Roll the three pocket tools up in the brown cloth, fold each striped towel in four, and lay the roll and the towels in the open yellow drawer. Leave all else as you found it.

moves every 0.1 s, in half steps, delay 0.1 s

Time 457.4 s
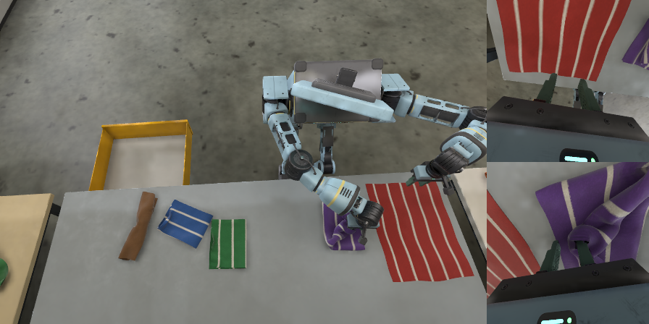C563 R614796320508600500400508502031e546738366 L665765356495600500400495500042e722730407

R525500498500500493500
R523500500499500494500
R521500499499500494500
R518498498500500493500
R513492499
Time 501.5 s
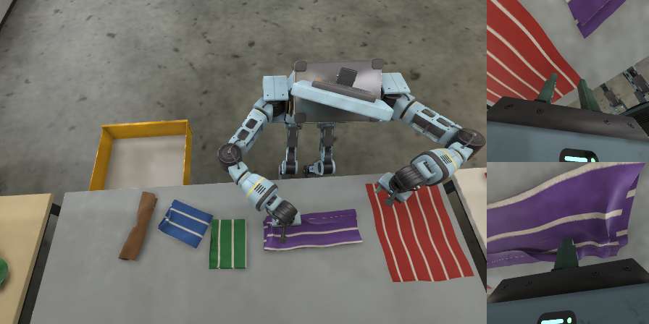C563 R542796321516599501401516494000e478743376 L636772346496600503430495572041e703731383

R517506504 L539490506500472500500e530492529
R520502506 L536492505502474499500
R524500508 L536494505502474499500
R530500510e512494493 L535494507500474500500
R531500511e514494491 L533494508500474500500
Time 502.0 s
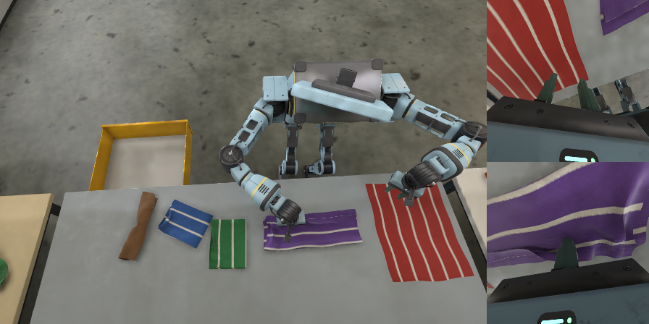C563 R547797323517599501402517494000e480744375 L646770348496600502414495551041e710730390

R532500513e514496491 L532496506500474500500
R532502513 L531496504500476500500
R532500510 L534494505500478500500
R532498510 L534494505500480500500
R534500509 L535494507500488500500
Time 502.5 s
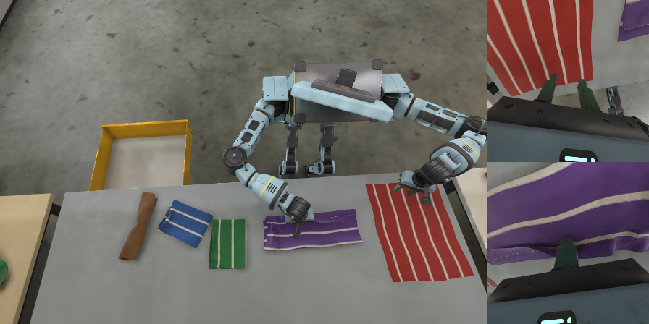C563 R556797326516599501402516494000e484743372 L655768349495600501405495531041e716731396

R536500508 L535494507
R538500507 L538494507
R538500507 L539494506
R536500505 L536494505
R536500505 L534494505
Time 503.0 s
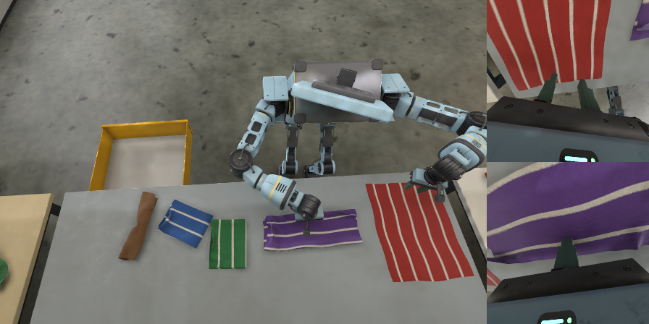C563 R566797328517599501402517494000e491744369 L665767351495600501405495530041e721732403

R531502504e521494492 L529494505e512496519
R524500504 L524496504
R514498503 L514498503
hold
hold
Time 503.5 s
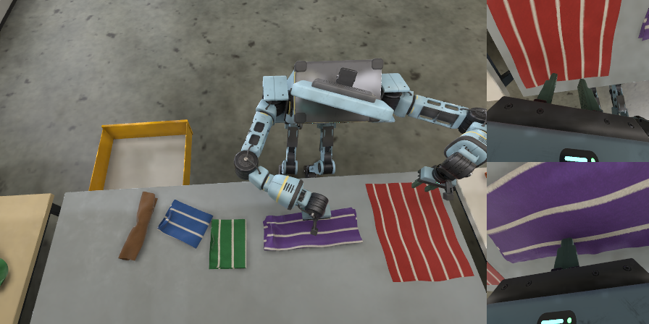C563 R571797329516599501402516494000e494743368 L670766352495600501405495530041e723732406

hold
hold
R523482495500500504516
R547464489499500510530
R567458486499500513500
R574466487500500512523
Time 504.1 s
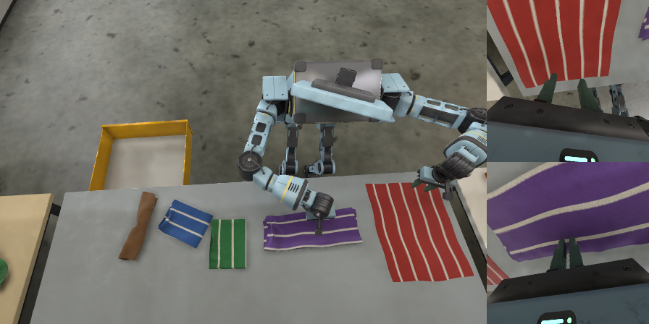C563 R578792328512599501401512494022e505739365 L670766352495600501405495530041e723732406

R579482486499500510500e597480486
R583498486499500510508e600488494
R584506487499500510500e606496500
R584508487498500508507e612498505
R575508488496500509500e603502513
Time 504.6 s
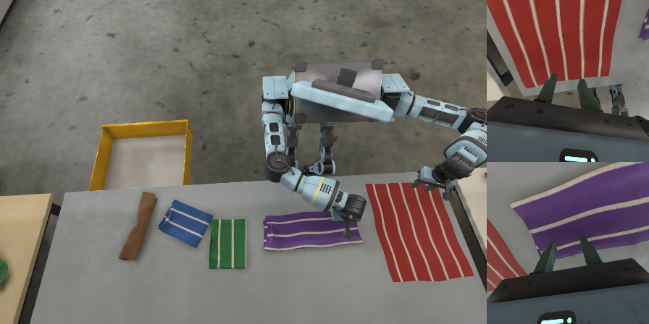C563 R600790325502600501400502494052e534736363 L670766352495600501405495530041e723732406

R560508491498500508500e595504516
R535504495499500506500e555504513
hold
hold
hold
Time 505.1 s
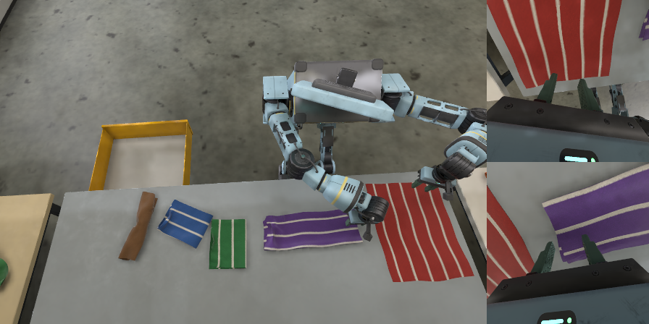C563 R610791323497600500400497494053e547737366 L670766352495600501405495530041e722732406

R502512499
R503524498
R503532498
R504534500
R504530500500502500500
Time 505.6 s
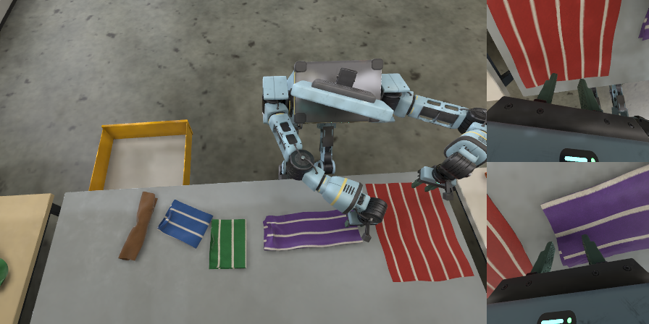C563 R611796323497600500400497494053e547741366 L670766352495600501405495530041e723732406

R503520498500502500494
R501510497
R499502498499500503492
R497504499
R496504500500500500492
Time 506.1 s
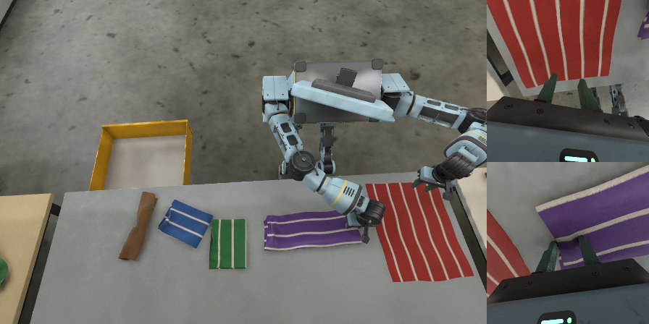C563 R611800323496600500400496495040e549742366 L670766352495600501405495530041e722732406

R493504500501500502500
R493502500499500503496
R490504499
R490504499501500502493
R487504499
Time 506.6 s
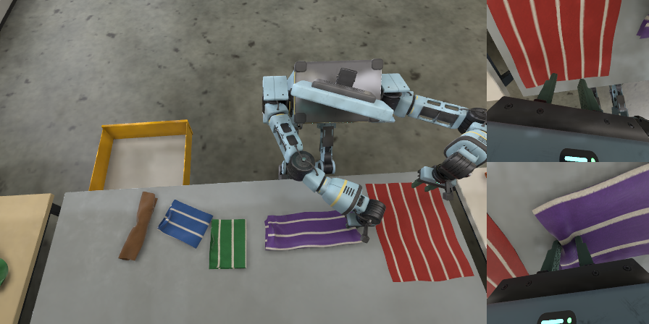C563 R610800322495600499400495495023e547742366 L670766352495600501405495530041e723732406

R491504501501500502494
R490502499499500503500
R491504501499500503494
R490504499
R490504499501500502495
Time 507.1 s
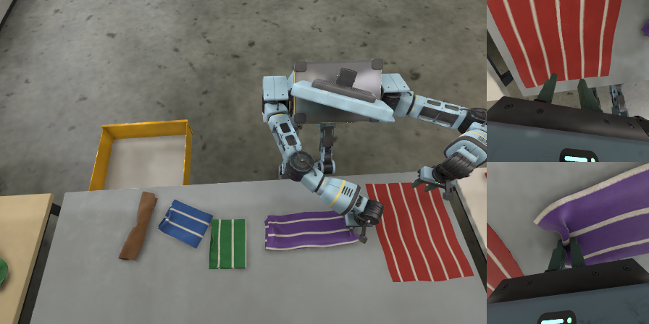C563 R608799322493600499400493495011e546742365 L670766352495600501405495530041e723732406

R490504499
R493504500499500503500
hold
hold
R497504499501500502500
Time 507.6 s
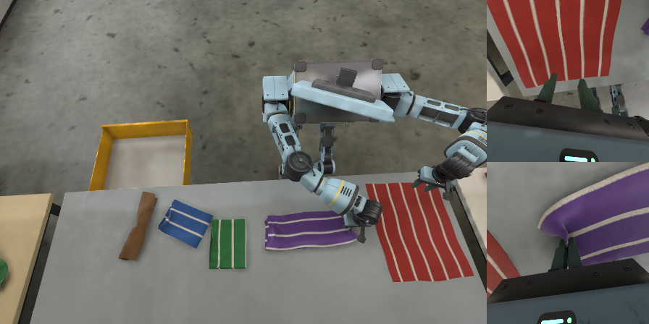C563 R606799322492600499400492495004e545741365 L670766352495600501405495530041e723732406

R497502499
R496496500
R493486500
R490472499500500500495
R488464500
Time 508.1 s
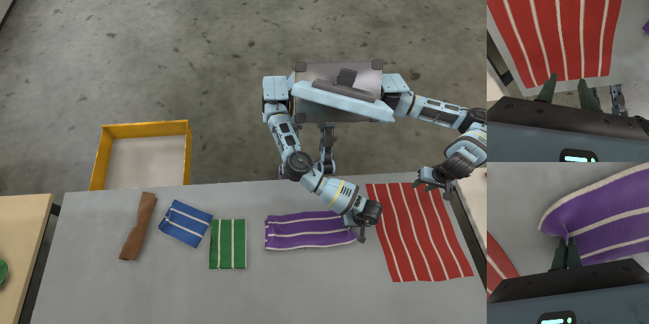C563 R605797322491600500401491495004e544740365 L670766352495600501405495530041e722732406

R490464499e490474499
R491470501
R496482500
hold
hold
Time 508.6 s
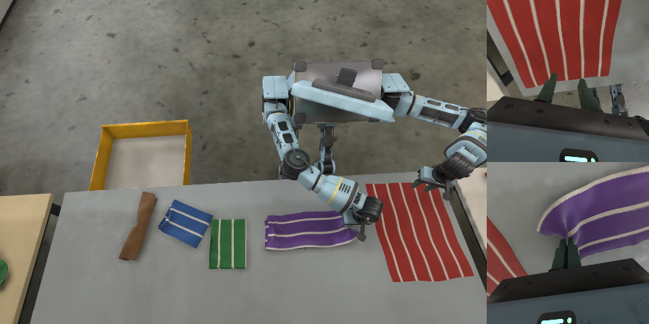C563 R603790322491600499401491495003e542736365 L670766352495600501405495530041e723732406

hold
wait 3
R487488499
R476476499501500497500
R466466495
R462462496501500497500
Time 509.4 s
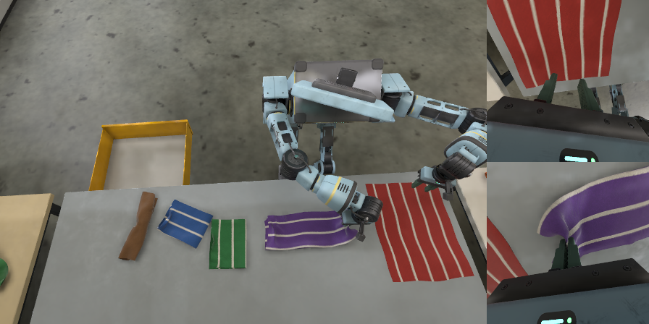C563 R599787322492600500400492495003e537734364 L670766352495600501405495530041e723732406

R459458495501500497500
R455458495501500497500
R455460495501500497500
R456462494501500497500e457476503 Le501500502
R456462494
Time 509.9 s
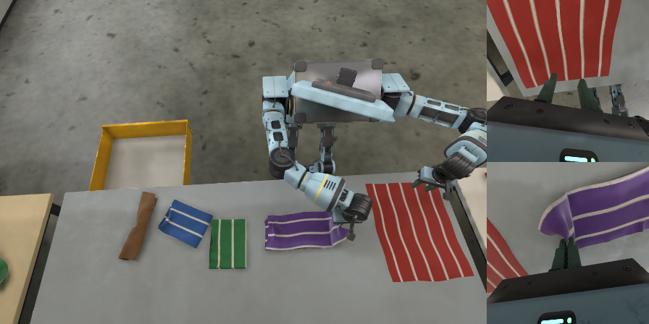C563 R588776320495600500400495495003e525728364 L670766352495600501405495530041e723732406

R456462494
R457462496501500497500
R455462495
R452464495
R455470495
